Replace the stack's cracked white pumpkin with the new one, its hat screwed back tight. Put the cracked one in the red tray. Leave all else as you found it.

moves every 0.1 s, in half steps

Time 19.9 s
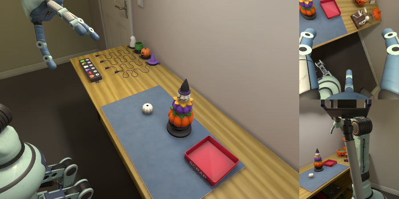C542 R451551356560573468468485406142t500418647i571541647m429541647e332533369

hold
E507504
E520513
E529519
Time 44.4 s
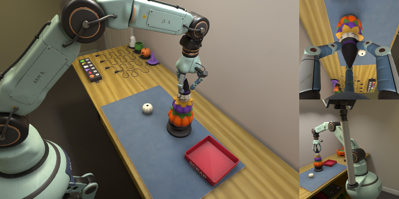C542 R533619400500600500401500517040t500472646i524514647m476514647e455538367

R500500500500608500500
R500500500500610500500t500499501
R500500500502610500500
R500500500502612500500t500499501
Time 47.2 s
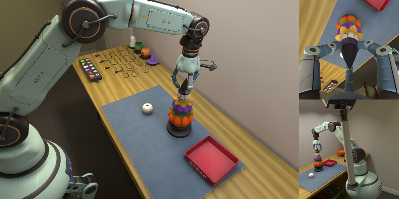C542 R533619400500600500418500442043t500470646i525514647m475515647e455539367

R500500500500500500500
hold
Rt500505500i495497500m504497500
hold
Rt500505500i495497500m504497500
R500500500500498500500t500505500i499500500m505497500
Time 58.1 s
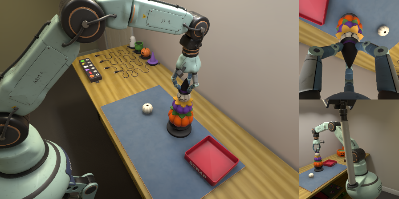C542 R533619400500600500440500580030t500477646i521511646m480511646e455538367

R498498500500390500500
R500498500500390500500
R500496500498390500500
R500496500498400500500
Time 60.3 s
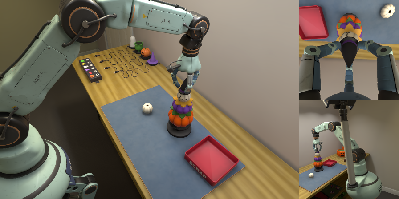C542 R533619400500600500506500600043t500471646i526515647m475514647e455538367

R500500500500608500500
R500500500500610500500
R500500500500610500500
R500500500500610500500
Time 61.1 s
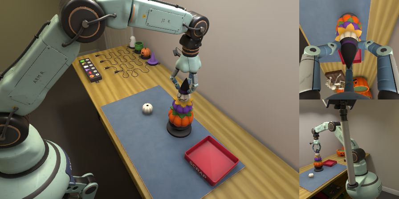C542 R533619400500600499599500485043t500471646i526515647m475514647e455538367

R500500500502610500500
R500500500500610500500
R500500500500608500500
R500500500500610498500
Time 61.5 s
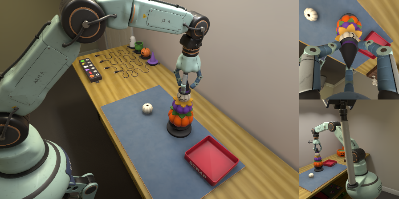C542 R533619400500600500555500417043t500471646i526515647m475514647e455538367

R500500500500610498500
R500500500500610500500
R500500500502610500500
R500500500502610500500
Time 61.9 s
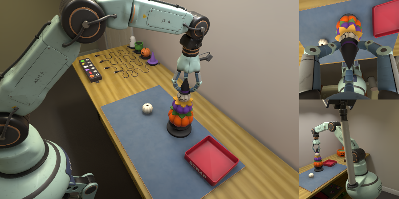C542 R533619400500600500475500403043t500471646i526515647m475514647e455538367

R500500500500610500500
R500500500500602500500
R500500500500562500500
R500500500500522500500
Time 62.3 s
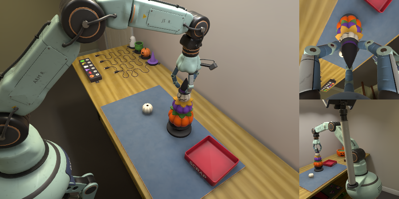C542 R533619400500600500419500441043t500471646i526515647m475514647e455538367

hold
hold
Rt500504500i496498500m505497500
hold
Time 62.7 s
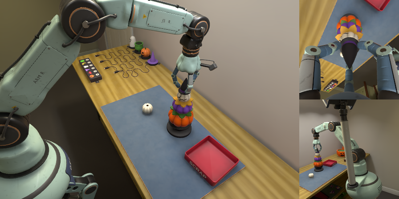C542 R533619400500600500418500442039t500473646i524514647m477513647e455538367

R500500500500498500500t500504500i496498500m505497500
Rt500504500i496497500m501499499
R500500500500498500500t500504500i500499500
R500500500500490500500t500502499i497498498m505497498
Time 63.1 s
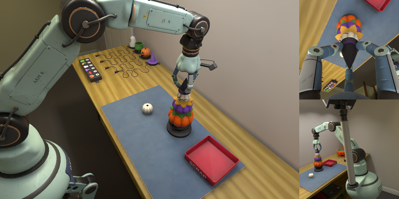C542 R533619400500600500420500441034t500476647i522513647m478512647e455538367

R500500500500452500500t500506498i491495496m512494496
R500500500500412500500t500509496i486492494m516491493
R500500500500394500500t500511495i485491493m517491492
R500498500498390500500t500512495i484491493m518490492
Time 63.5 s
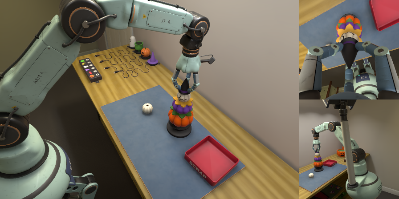C542 R533619400500600500472500404031t500477646i521512646m479511646e455538367

R500498500498390500500t500513494i483490491m520490490
R500498500500392500500i482490491m521489489
R500498500500392500500
R502498500500392500500t500513494
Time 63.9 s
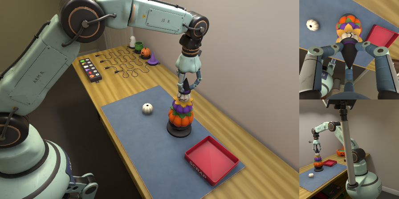C542 R533619400500600500552500415031t500477646i520512646m479511647e455538367

R502498500500388500500
R500498500500390500500
R500498500500392500500
R502498500498392500500
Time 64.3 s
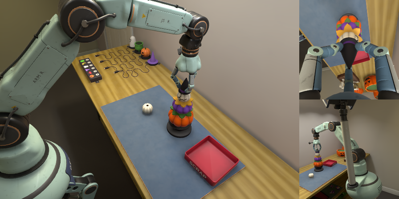C542 R533619400500600500598500481031t500477646i520511646m479510647e455538366

R502498500498390500500
R502498500500388502500t500514494m521491490
R502498500500390502500
R502498500500390500500
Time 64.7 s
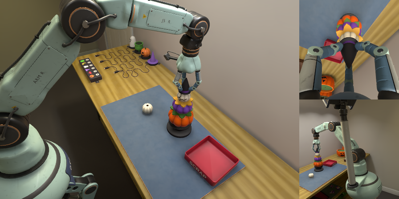C542 R533619400500600500579500561030t500477646i520511646m480510646e455538367

R502498500500390498500
R502498500500390500500
R502498500498392500500
R502498500498390500500
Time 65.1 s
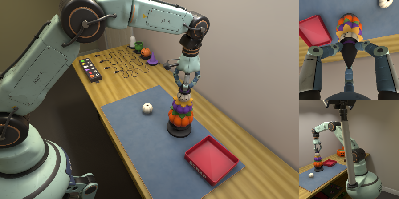C542 R533619400500600500509500600030t500477646i521511646m480511646e455538367

R500498500500390500500
R502498500500390500500
R500500500500392500500
R500500502500390500500
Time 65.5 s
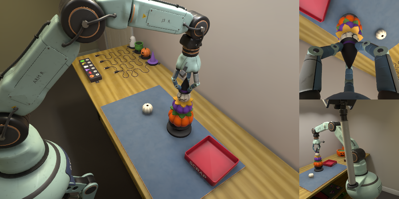C542 R533618400500600500431500573030t500477646i521511646m480511646e455538366

R500500500500392500500
R500498500500390500500i481492491m519489490
R500498500500388500500
R500498500500400500500
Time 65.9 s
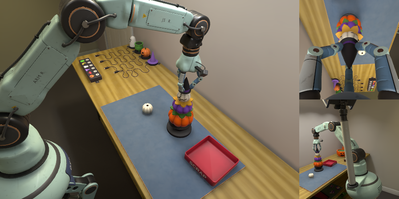C542 R533618400499600500400499499030t500477646i520511646m480511646e455538366

R500500500500438500500
R500500500
hold
hold
R500486500
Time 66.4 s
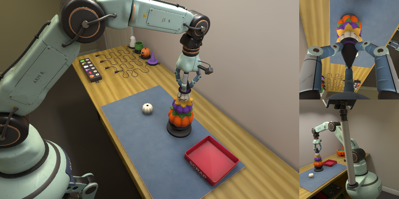C542 R533618400499600500402500481030t500477646i520511646m480511646e455538366

R498474500
R483468492
R464468484
R437480473500504500500
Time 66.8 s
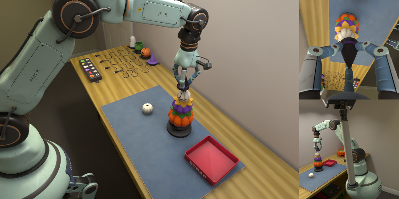C542 R529612399500600500402500481030t500477646i520511646m480511646e451533365

R414498464
R406512459500504500500
R408524459500506500500
R420548465498506502500
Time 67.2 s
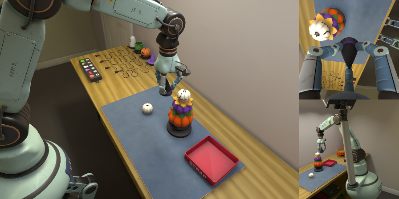C542 R510614390501600501401501485030t500477646i520511646m480511646e435520358

R435572472498506502500
R456590481500506502500
R471600487500506500500
R485604492500506500500
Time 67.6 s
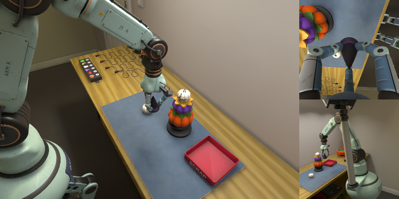C542 R499633385500600500401500490030t500477646i520511646m480511646e434520358

R492604497500506500500
R498606500500506500500
R500606500500504500500
R500600500500504500500i482493492m520490490
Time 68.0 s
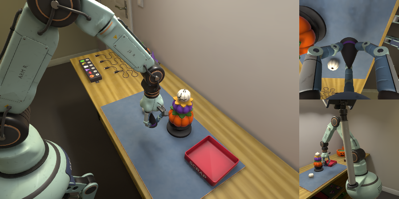C542 R498656385500600500400500494030t500477646i520511646m480511646e445528363

R500592500500504500500
R500576500500504498500
R500556502500504498500
R500536500
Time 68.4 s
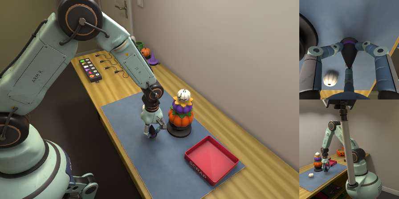C542 R498673385500600500400500497030t500477646i520512646m480511647e454538367

R500522500
R500518500
R500518500
R500516500
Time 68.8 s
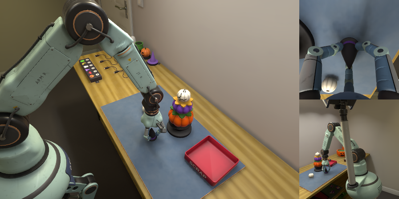C542 R498678385500600500400500497030t500477646i520512646m480511647e457541368

R500514500
R500508500
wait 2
Rt500507497i491496496m511495495
R500500500t500499500i499500500m501500500
Rt500498500i502501500m498501500
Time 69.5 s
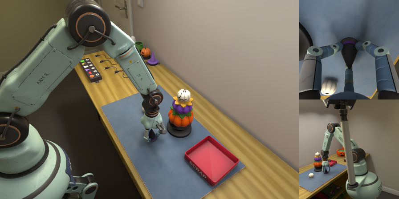C542 R498680385500600500400500497033t500476646i521512646m479512647e457542368

R500498500t500496500i503502500m497502500
R500486500t500490500i509505500m490506500
R500470500t500483500i515509500m483510499
R500446500500500498500t500486501m487508500
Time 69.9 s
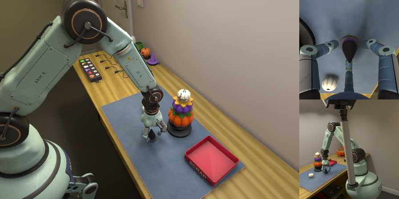C542 R498675385500600500400500497060t500462646i532519646m466519647e456539367

R500426500501500494500
R498410500502500486500m499501500
R496400500501500478500
R496396500501500474500
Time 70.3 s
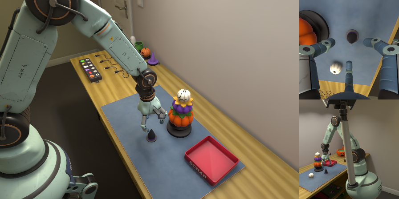C542 R498654385513599501401513497070t500458647i537522646m463521647e442526363

R498398500501500474500
R502396502499500474500
R505398507499500472500
R519404514500500468500
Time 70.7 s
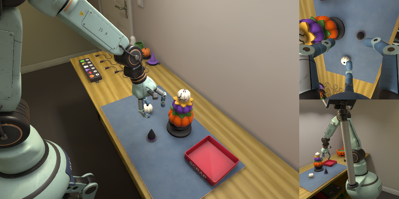C542 R499631386535594501406535497070t500458647i538522646m463521647e423515355

R535414524500500466500
R556436537502500466500
R569456546502500466500
R571476546501500470500
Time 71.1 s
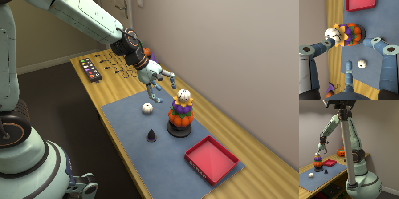C542 R513618394557582502418557497070t500458647i538522646m463521647e419513355

R564490542501500476500
R547500530500500484500
R530502520501500490500
R515500510501500494500
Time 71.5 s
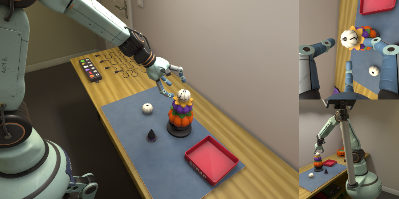C542 R522618400565576502424565498070t500458647i538522646m463521647e425516359

hold
hold
hold
R510512497
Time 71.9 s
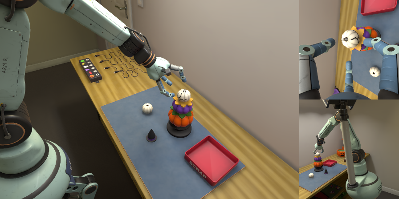C542 R522618400566575502425566498070t500458647i538522646m463521647e425516360

R521524496
R527534497
R529534497
R526532499
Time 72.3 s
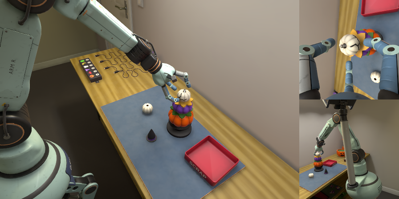C542 R528625399566575502425566498070t500458647i538522646m463521647e431520363

R522528501
R520524500
R516520500
R510512499
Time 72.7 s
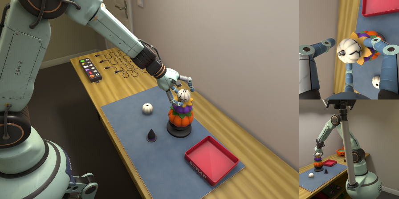C542 R532630400566575502425566498070t500458647i538522646m463521647e436523365

hold
hold
hold
Rt500505500i496498500m504498500
hold
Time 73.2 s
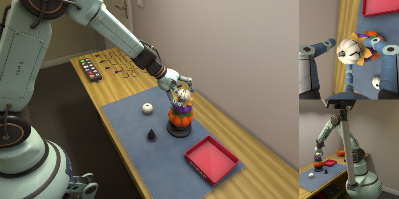C542 R532630400566575502425566498066t500460647i536521646m465520647e437524365

Rt500505500i496498500m504498500
Rt500506500i496498500m504497500
Rt500506500i496498500m504497500
Rt500506500i496498500m505497500
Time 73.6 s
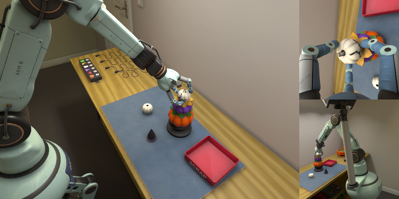C542 R532630400566575502425566498054t500467647i531519646m469518647e437523365

Rt500506500i496498500m505498500
Rt500501500i496497501m500500499
Rt500502499i499499500m502499499
Rt500507497i493496497m509495497
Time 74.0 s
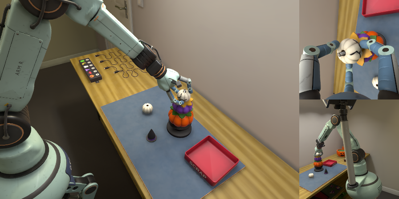C542 R532630400566575502425566498052t500468647i530517647m469518647e437523365

Rt500513496i487493495m516491495
Rt500515495i484490494m519489493
R500498500i484491494
R500484500
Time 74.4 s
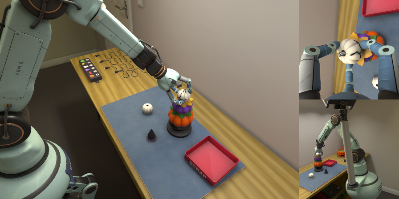C542 R532630400566575502425566498049t500470646i529517646m471517646e437523365

R500468500
R498456500
R498452500
R500448500
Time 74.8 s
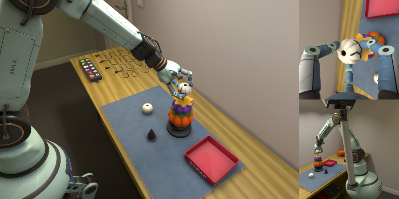C542 R532620400566575502425566498049t500470646i528517646m471517646e432520363

R502446498
R512446485
R524450468500502502500
R543474444500506502500
